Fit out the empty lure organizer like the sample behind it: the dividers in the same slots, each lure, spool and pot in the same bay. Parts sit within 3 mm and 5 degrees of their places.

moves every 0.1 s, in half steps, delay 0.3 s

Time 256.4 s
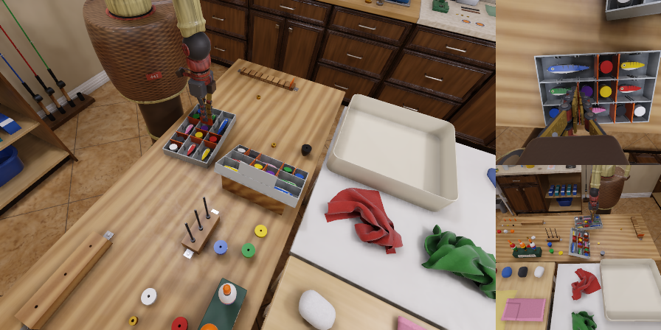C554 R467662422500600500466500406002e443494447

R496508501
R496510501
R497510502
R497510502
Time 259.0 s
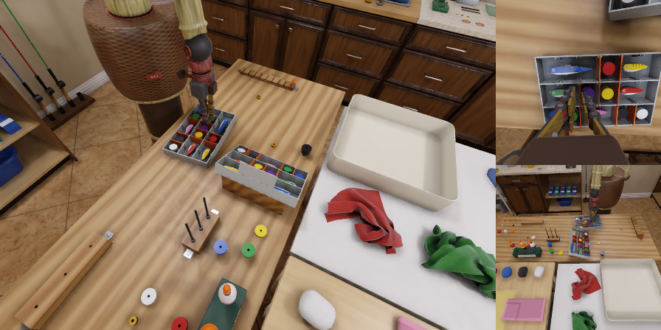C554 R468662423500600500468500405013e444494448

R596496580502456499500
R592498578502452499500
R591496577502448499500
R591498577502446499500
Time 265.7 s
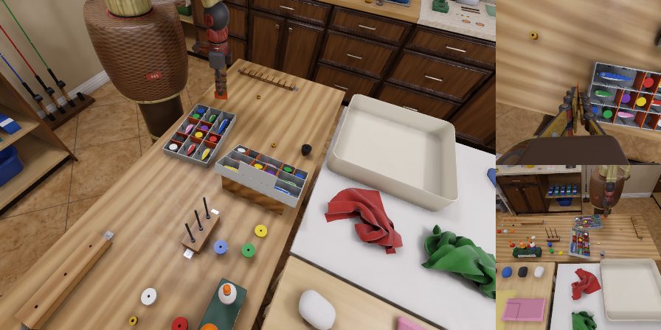C554 R477652449501600500483500401002e449484468

R445518471498510501500
R468520484
R488514494
hold
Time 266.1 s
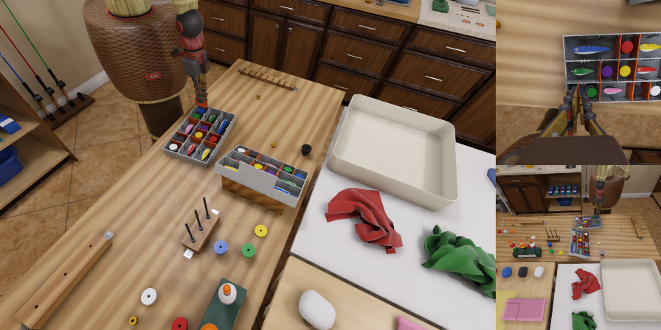C554 R459654439501600500467500406002e439484458

R497496500500498500500
hold
R497496500
hold
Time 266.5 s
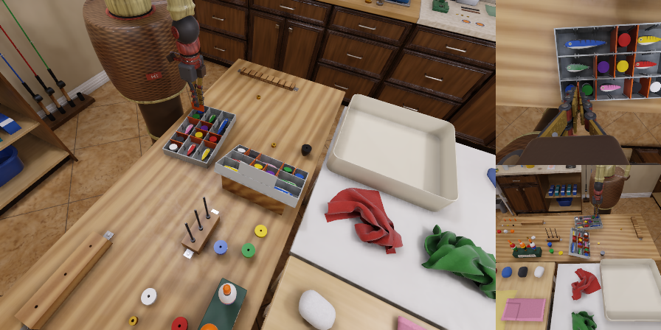C554 R457657437500600500466500406002e439487455

hold
R498498501
R498500501
R497504502
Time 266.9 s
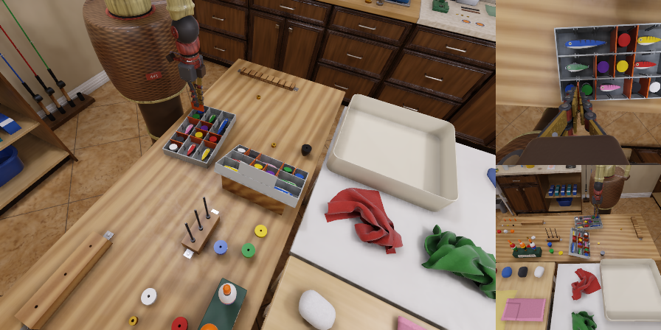C554 R456657437500600500466500406002e438486455

R497506502
R497506502
R498506501
R498508501
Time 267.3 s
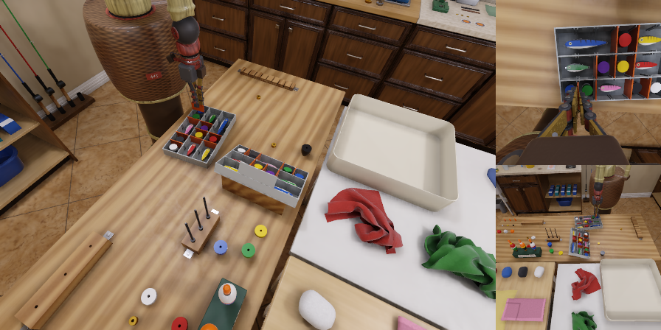C554 R457658437500600500466500406002e439487454

R498508501
R498508501
R497508500
R496510501
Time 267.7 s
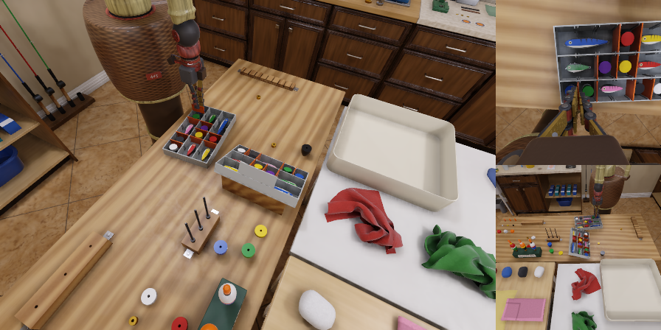C554 R457660438500600500466500406002e440489454

R497510502
R497510502
R498508501
R498508501
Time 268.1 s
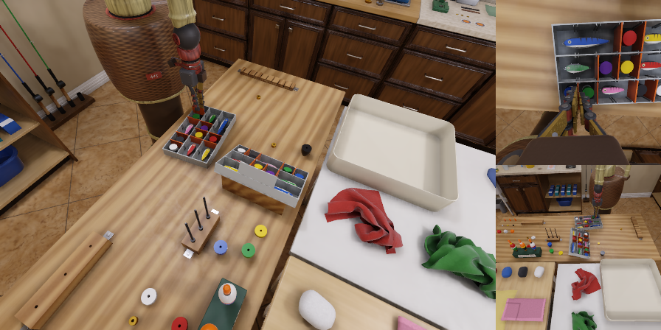C554 R457662437500600500467500406002e441491452

R498508501
R496508501500500500510
R496504501500500500507
hold
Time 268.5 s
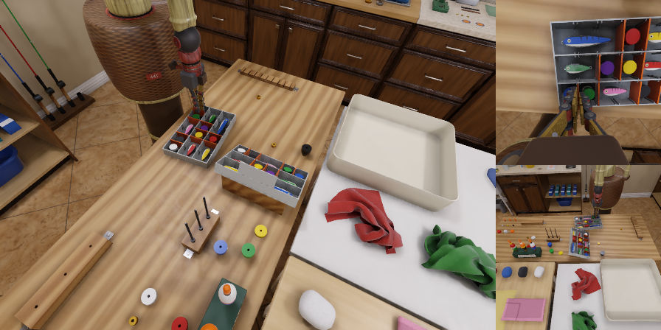C554 R457665437500600500466500406002e442493451

R498498501
hold
hold
hold
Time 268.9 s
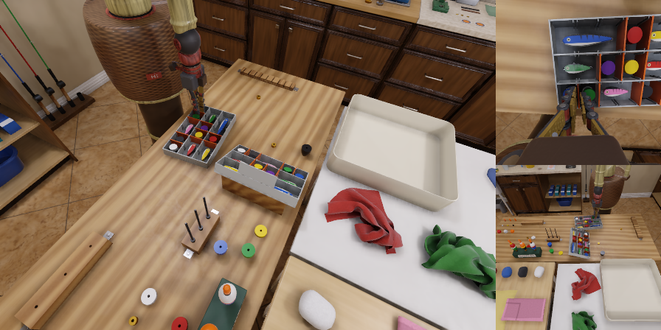C554 R456666437500600500466500406011e443494451

hold
R497486500
R497474500
R498456501
R497444502500500500540
R498426501500500500540
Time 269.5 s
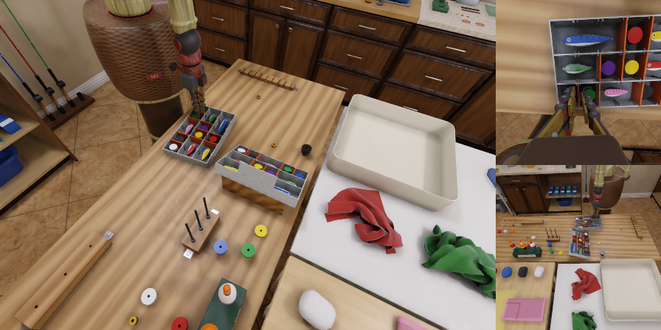C554 R457665437500600500466500406013e442494451

R497414500500500500540
R497408500500500500540
R496414501500500500540
R498426501501500502540
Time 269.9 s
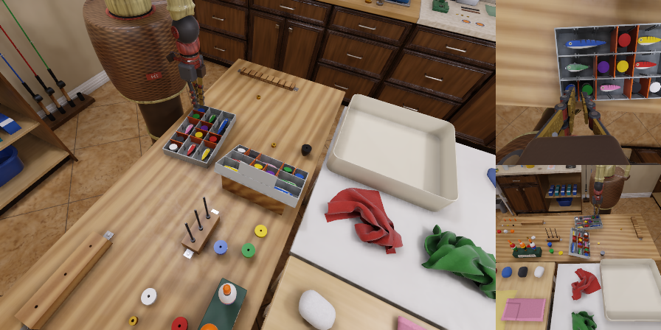C554 R457655437500600500466500406013e438485456

R500440500503500500534
R500458500
R497472500
R496486501
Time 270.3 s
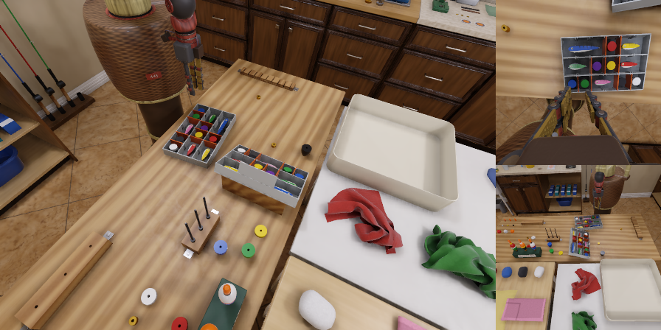C554 R456638438500600499466499406035e429472465

hold
hold
R498496501
hold
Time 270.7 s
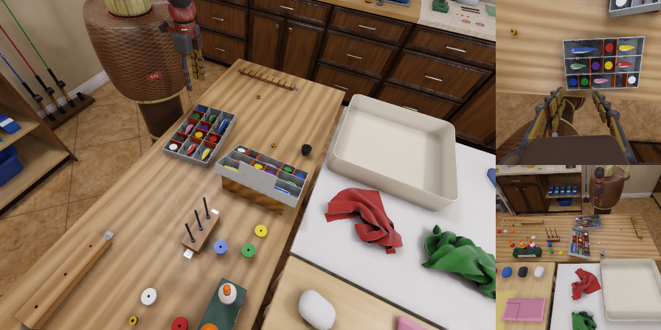C554 R457632437500600500466500406060e425468468

hold
hold
hold
hold
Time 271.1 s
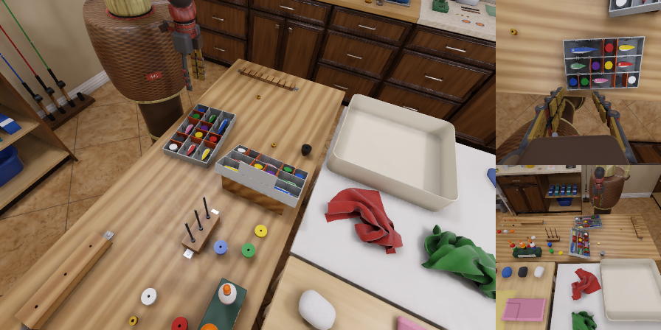C554 R457632437500600500466500406060e425468468

hold
hold
hold
hold
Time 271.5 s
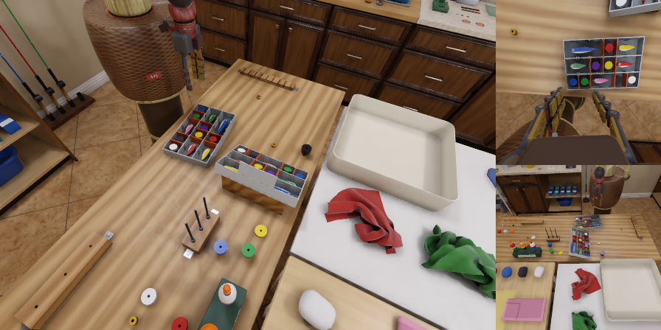C554 R457632437500600500466500406060e425468468

done
